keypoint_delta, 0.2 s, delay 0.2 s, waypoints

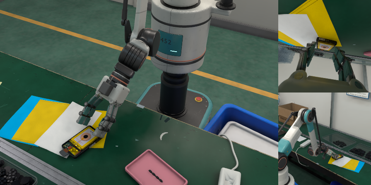R -153 666 604, -51 64 -57, 74 0 -67, 67. Camera 711, 0 66 75, 100 1 0

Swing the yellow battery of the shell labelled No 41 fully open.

R500503500499499500499500500
